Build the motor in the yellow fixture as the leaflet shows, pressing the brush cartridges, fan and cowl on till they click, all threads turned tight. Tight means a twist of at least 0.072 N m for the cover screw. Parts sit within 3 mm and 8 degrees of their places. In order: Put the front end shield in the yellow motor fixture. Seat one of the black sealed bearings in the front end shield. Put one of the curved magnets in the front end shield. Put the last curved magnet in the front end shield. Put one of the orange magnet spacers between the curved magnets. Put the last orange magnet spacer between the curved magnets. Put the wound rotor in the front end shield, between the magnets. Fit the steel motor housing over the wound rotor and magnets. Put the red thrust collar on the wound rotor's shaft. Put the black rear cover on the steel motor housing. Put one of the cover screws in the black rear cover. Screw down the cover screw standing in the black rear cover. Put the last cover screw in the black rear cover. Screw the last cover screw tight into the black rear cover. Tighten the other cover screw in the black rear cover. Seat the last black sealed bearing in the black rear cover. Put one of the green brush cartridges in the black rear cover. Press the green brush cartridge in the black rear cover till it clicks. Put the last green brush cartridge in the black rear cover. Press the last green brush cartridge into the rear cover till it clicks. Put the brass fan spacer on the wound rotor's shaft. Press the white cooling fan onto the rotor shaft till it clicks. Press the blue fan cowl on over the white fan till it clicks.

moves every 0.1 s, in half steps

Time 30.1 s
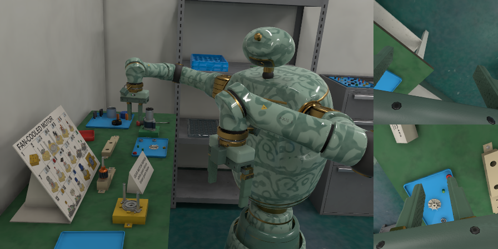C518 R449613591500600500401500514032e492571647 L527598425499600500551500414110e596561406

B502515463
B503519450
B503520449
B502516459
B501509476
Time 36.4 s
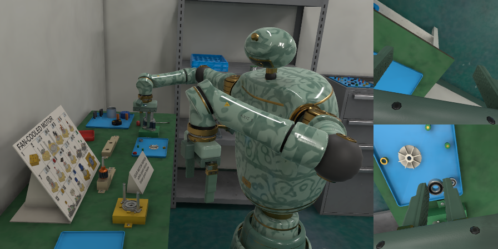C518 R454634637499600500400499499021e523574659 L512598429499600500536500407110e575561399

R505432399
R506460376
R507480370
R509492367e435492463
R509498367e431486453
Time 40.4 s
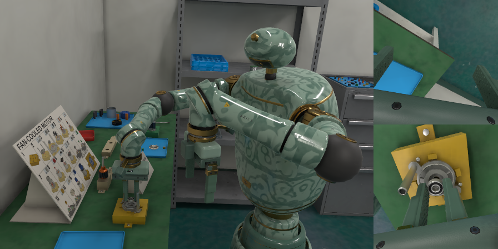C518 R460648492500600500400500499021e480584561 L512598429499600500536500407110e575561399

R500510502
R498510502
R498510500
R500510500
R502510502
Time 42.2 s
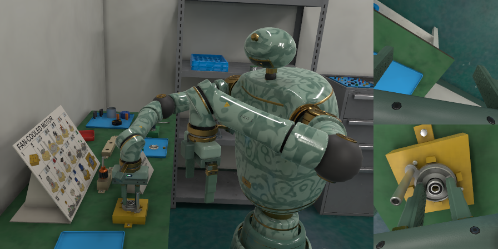C518 R460652492500600500400500499029e480587561 L512598429499600500536500407110e575561399

hold
R502494502
R502486502
R500484502
R500490500
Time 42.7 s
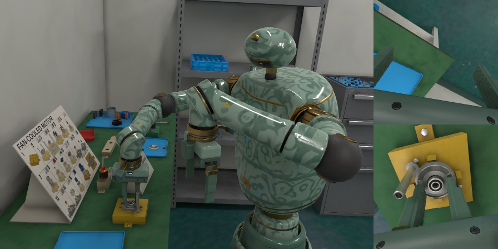C518 R460650492500600500400500499029e480586561 L512598429499600500536500407110e575561399

hold
hold
R500500502500500500482
hold
hold
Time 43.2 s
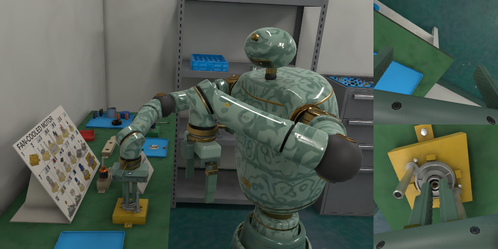C518 R460650492500600500400500499011e480586561 L512598429499600500536500407110e575561399

R502498500
hold
R502502500
R500506500
R500510502
R500512502
R502518502
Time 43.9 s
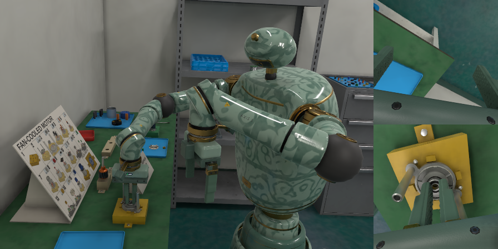C518 R460651492500600499400500499011e480587561 L512598429499600500536500407110e575561399

R502524502
R502526502
R500526502
hold
hold
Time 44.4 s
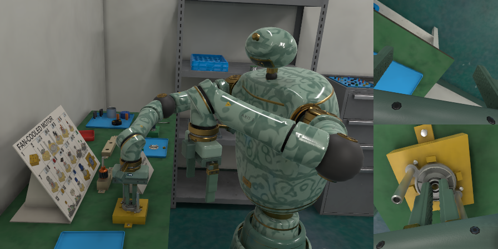C518 R460651492500600499400500499011e480587561 L512598429499600500536500407110e575561399

hold
R500520502502500500500
R500514502
R500506502
R500500502
R500496502
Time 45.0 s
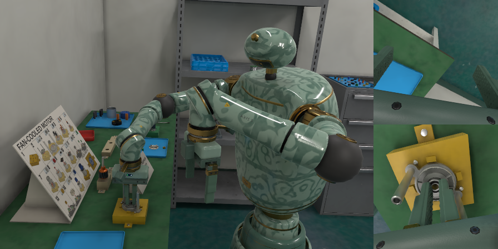C518 R460651492500600500400500499011e480587561 L512598429499600500536500407110e575561399

R500490502
R502476500
R502464500
R500452500
R498440502
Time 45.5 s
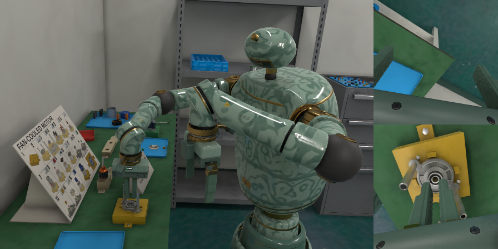C518 R460644492500600500400500499011e479582561 L512598429499600500536500407110e575561399

R496420511
R492408528500500500503
R477426566
R463456604
R455480624e485492612
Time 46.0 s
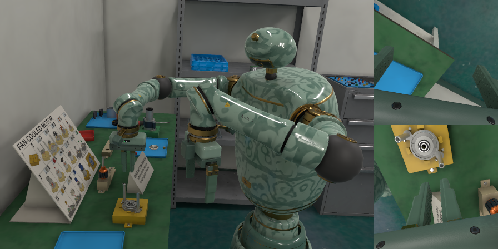C518 R455626505499600500400499499014e476571575 L512598429499600500536500407110e575561399

R454492628
R454498628
R454500628502500498504
R454500628
R454500628
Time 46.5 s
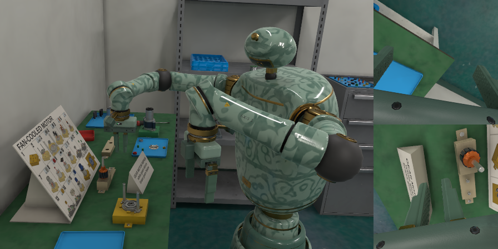C518 R443625539500600499400500499018e477570603 L512598429499600500536500407110e575561399

R454500628
R453500627500500500503
R453500627
R453498627
R455498624502502502500
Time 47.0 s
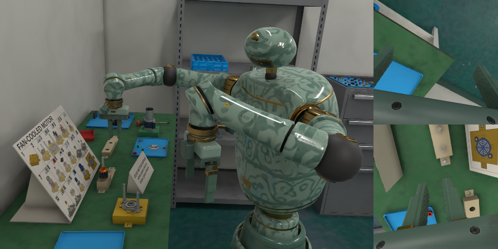C518 R432625569500600499400500499021e483569622 L512598429499600500536500407110e575561399

R455500624502502502503
R456500622
R459498615
R467498587
R479498556
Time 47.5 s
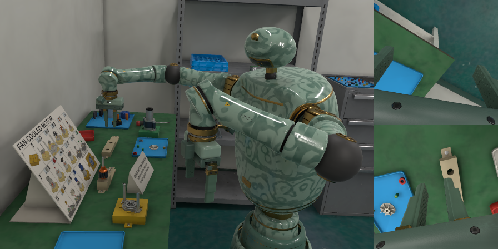C518 R420625602500600499400500499024e487569629 L512598429499600500536500407110e575561399

R491498524
R498498509
hold
hold
hold
hold
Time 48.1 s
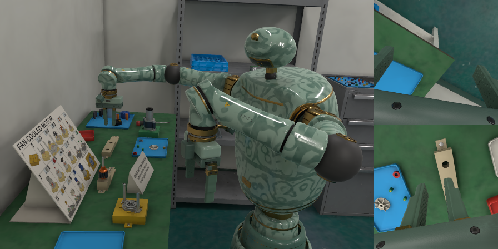C518 R418625606500600500400500499024e487569629 L512598429499600500536500407110e575561399

R502500498
hold
hold
hold
B500499500
B500495500
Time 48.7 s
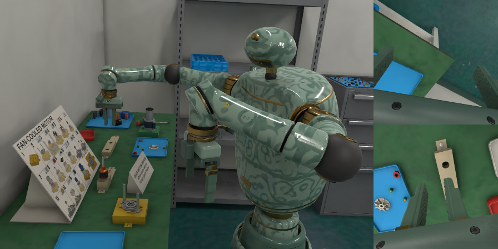C518 R418625606500600500400500499024e487569629 L512598429499600500536500407110e575561399

B499489500
B499482500
B499476500
B499471500
B499466500
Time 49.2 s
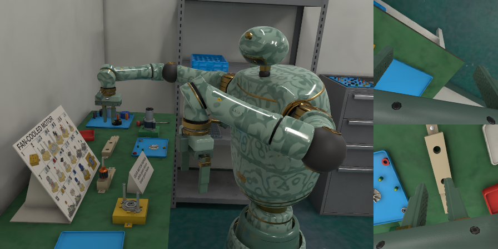C518 R415625617500600500400500499024e484569638 L508598440499600500536500407110e572561409

B498461500
B498456500
B498452500
B498448500
R500500500 B498444500
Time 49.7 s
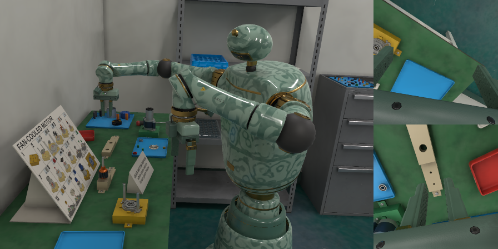C518 R407625640500600500400500499024e476569661 L500598464499600500536500407110e564561431

B497442500
B497440500
B497437500
B498436500
B497435500
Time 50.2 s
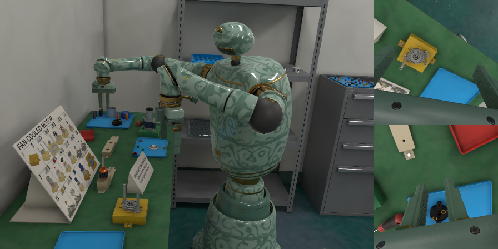C518 R396625672500600500400500499024e466569692 L489598495499600500536500407110e554561462

B497435500
B497436500
B497437500
B497439500
B498440501
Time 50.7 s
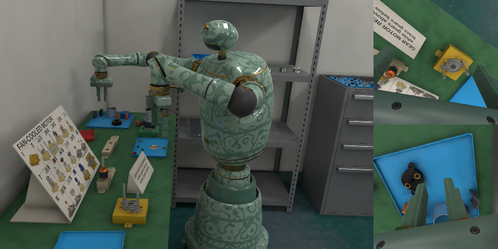C518 R386625704500600500400500499024e455569724 L479598527499600500536500407110e544561494

B498443500
B498446500
B498450500
B498454500
B498459500
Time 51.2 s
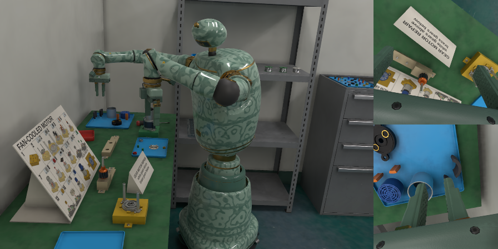C518 R377625729500600500400500499024e446569750 L470598553499600500536500407110e535561521

B498464500
B499469500
B499474500
B499480500
B499486500
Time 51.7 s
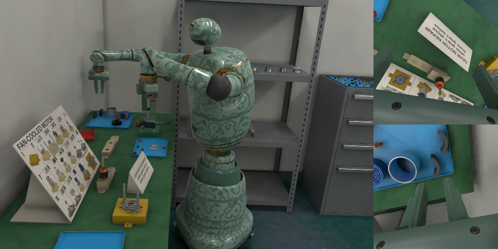C518 R372625743500600500400500499024e441569765 L466598566500600500536500407110e530561536

B500492500
hold
hold
hold
hold
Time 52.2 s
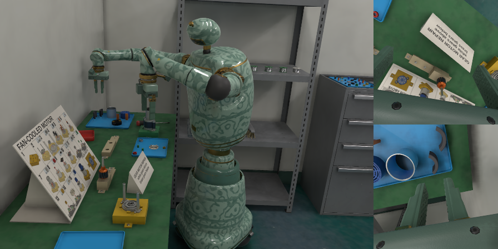C518 R372625744500600500400500499024e441569767 L465598567499600500536500407110e529561538

hold
hold
R500512502
R500530502
R501554504
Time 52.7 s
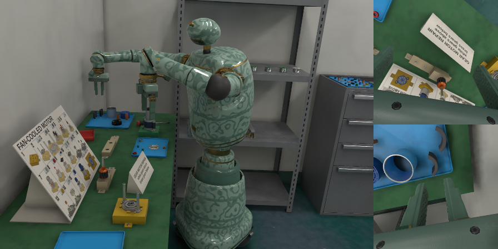C518 R372629744500600500400500499024e441570767 L465598567499600500536500407110e529561538

R502570502
R502562502
R500542500500500500500
R500518500
R502506500
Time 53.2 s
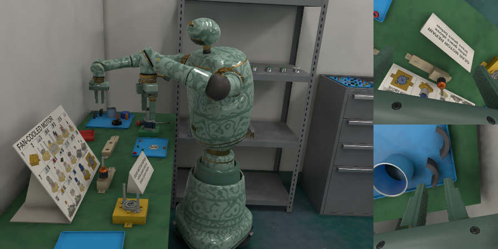C518 R372641744500600500400500499024e440576766 L465598567499600500536500407110e529561538

hold
hold
R500510502
R502522502
R502534500
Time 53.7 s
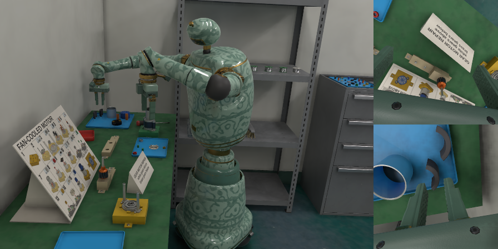C518 R372645744500600500400500499024e440577766 L465598567499600500536500407110e529561538

R500538500500498500500
R500540500
R502538500
R502534502
R500526502
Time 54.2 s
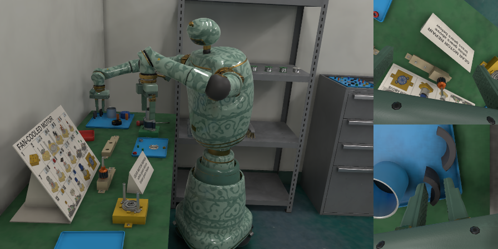C518 R372655745500600500400500499024e439582764 L465598567499600500536500407110e529561538

R500514500
hold
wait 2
R502500502500500500484
hold
hold
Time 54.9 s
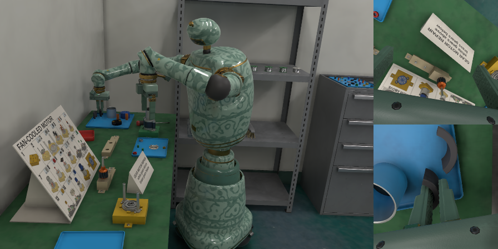C518 R372656744500600500400500499009e439583764 L465598567499600500536500407110e529561538

R500498500
R500488500
R500470500500500500497
R502442500
R500410500
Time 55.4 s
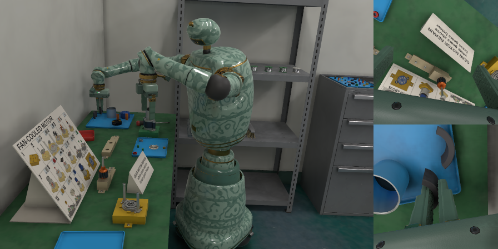C518 R372650744500600500400500499009e440580765 L465598567499600500536500407110e529561538

R503388495500498500500
R509378484500494500500
R522390459500482500500
R541418422500464498500
R554450397500452498500
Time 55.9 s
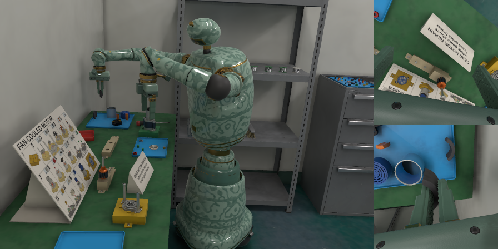C518 R376623735500600500401500485009e441568768 L465598567499600500536500407110e529561538

R559474383500446498500
R562488378500444498500
R564496378500444498500
R562500380500444498500
R558500387498448498500
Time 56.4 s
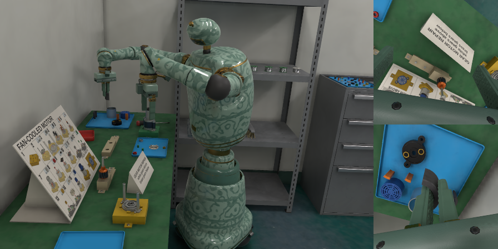C518 R392619705500600501421501439009e437565760 L465598567500600500536500407110e529561538

R548500408498458500500
R534500438498472500500
R519500465500484498500
hold
R502498498
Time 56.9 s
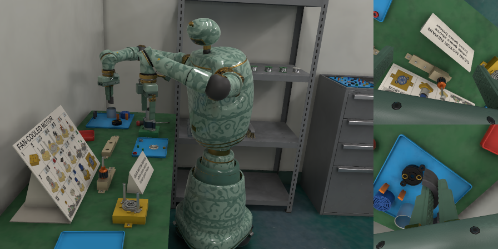C518 R399619690500600501437501423009e434564753 L465598567499600500536500407110e529561538

R502498500498500500500
hold
hold
B501502502
B502509509
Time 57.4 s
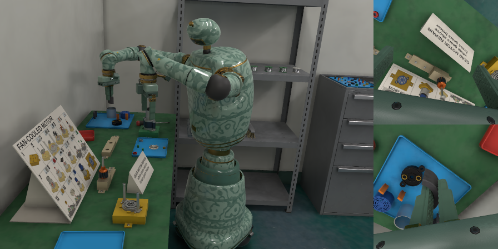C518 R399619689500600500437500422009e434564753 L465598567499600500536500407110e529561537

B504519520
B506529530
B508538540
B509546548
B510554556
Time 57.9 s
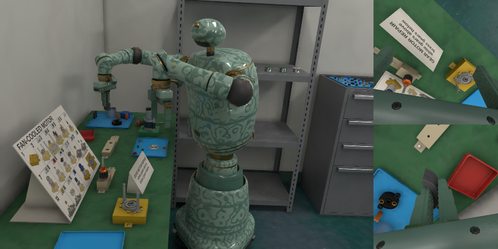C518 R401620660500600499445500416009e429564722 L479598545500600500545500411110e549561519

B510560562
B511564567
B512566569
B512568571
B511569571
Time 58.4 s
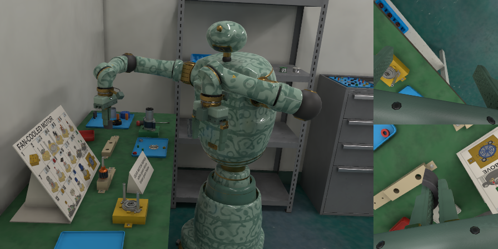C518 R421620585501600500469500405009e431564657 L526598495500600500567500426110e597561490

B511567570
B511564566
B511559562
B510553555
B509545547
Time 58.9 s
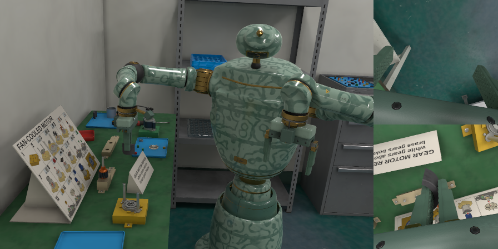C518 R455619525500600500492500400009e447564597 L579598462499600500583501444110e648561474

B507537539
B506528529
B504518519
hold
hold
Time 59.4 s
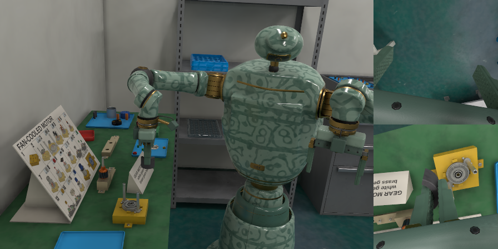C518 R472619503500600500502500400009e458564574 L602598452499600500588501452110e669561471

hold
hold
hold
hold
hold
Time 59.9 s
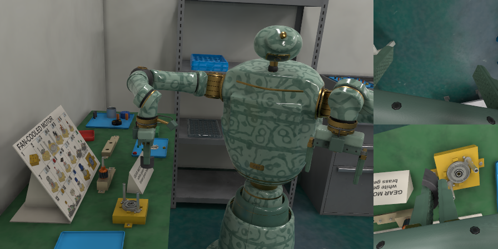C518 R472619504500600500501500400009e457564575 L601598453500600500588500452110e669561471

R492498490
R484500473
R471504451
R460510435
R457526432
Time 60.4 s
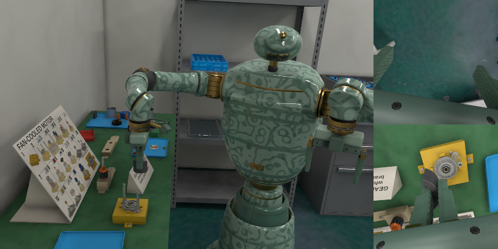C518 R466621495501600500501500400009e461565566 L601598453500600500588500452110e669561471

R463540440498502502500
R478542466
R492532490498500502500
R498518500
hold
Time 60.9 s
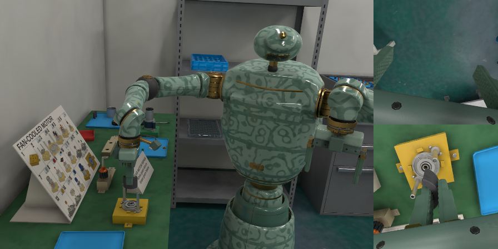C518 R460630487500600500501500400009e465569558 L601598453500600500588500452110e669561471

hold
hold
R500512502
R500530502500498500500
R500548502
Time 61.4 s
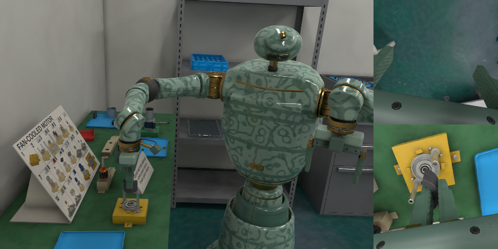C518 R460633487500600500501500400009e465571558 L601598453500600500588500452110e669561471

R500556500
R502550500
R502538502498500500500
R500518502
R500506502
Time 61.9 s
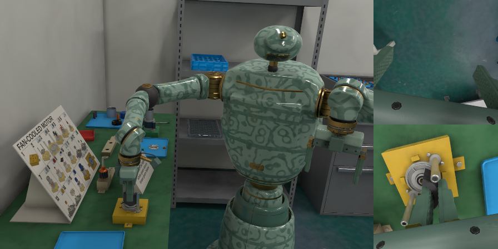C518 R460644487500600499502499400009e465577558 L601598453500600500588500452110e669561471

R500498500
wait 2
R500502500
R500508500500500498500
R500510502
R500510502
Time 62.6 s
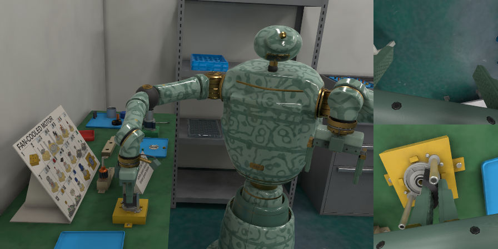C518 R460646486500600499502499400009e465578558 L601598453500600500588500452110e669561471

R500510502
R502508502
R500504500
R500504500
hold
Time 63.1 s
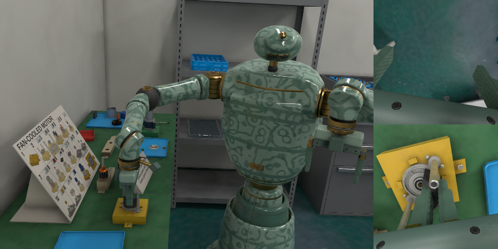C518 R460648486500600499502499400009e465580558 L601598453500600500588500452110e669561471

R500502502
hold
hold
R500498500
hold
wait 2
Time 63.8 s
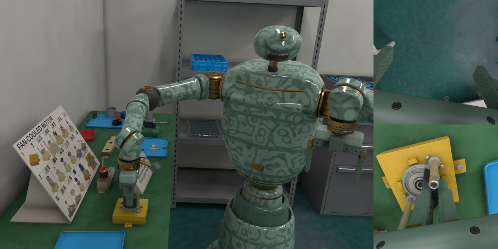C518 R460648486500600499502499400009e466579557 L601598453500600500588500452110e669561471

R500500502500500500509
hold
hold
hold
R500494500
R500482502
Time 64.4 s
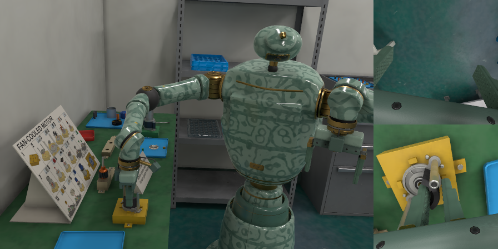C518 R460648486500600499502499400018e466579557 L601598453500600500588500452110e669561471

R502468502
R502454502
R501442504
R498422519500506500500
R495416542502512500500
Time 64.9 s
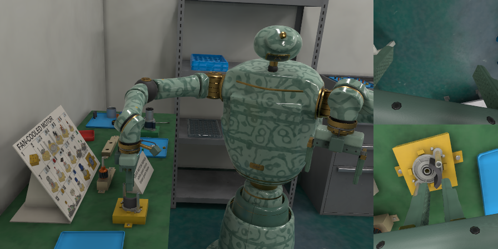C518 R460635488500600499500499400018e464572560 L601598453500600500588500452110e669561471

R491434582502524500500
R488464615502532500500
R486486626502536500500
R488494615502534500500
R494498585502526500500
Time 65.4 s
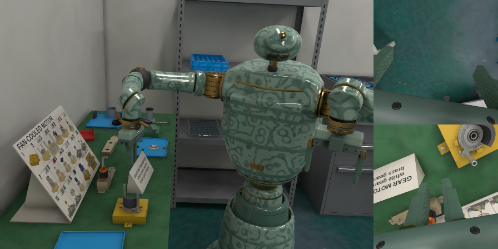C518 R457625514500600500474500403018e454567586 L601598453499600500588500452110e669561471

R495500554500516500500
R497500525
hold
hold
hold
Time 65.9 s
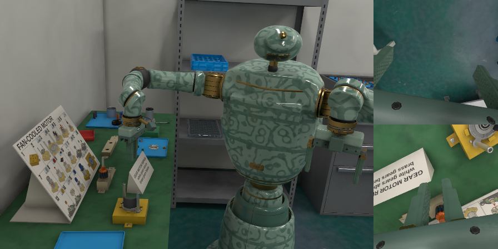C518 R457625521500600500467500406018e453568593 L601598453500600500588500452110e669561471

B499498498
B498494495
B495487490
B493480484
R499500504 B490474478
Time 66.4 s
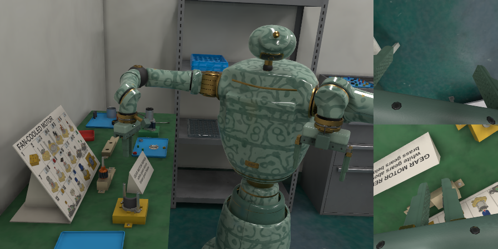C518 R451625529500600500465500407018e450568601 L594598456499600500586501449110e662561473

B488468473
B486463469
B484458466
B482455462
B481451459
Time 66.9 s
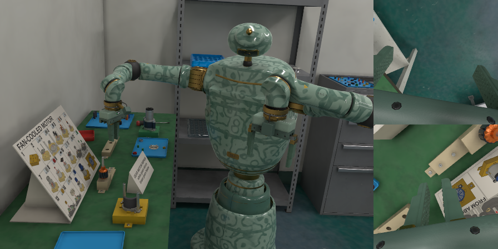C518 R431625563500600500454500411018e438568635 L564598475499600500580500439110e634561483

B480449457
B479448457
B479447456
B479447456
B479448456
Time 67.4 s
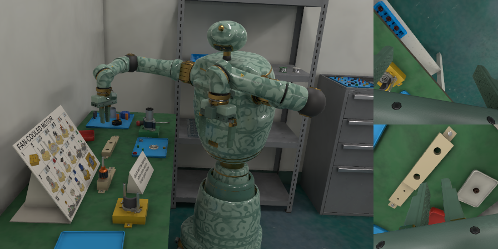C518 R409625619500600500439500421018e429568684 L524598509500600500568500426110e598561502

B480450458
B481453460
B483456463
B485460466
B487465471
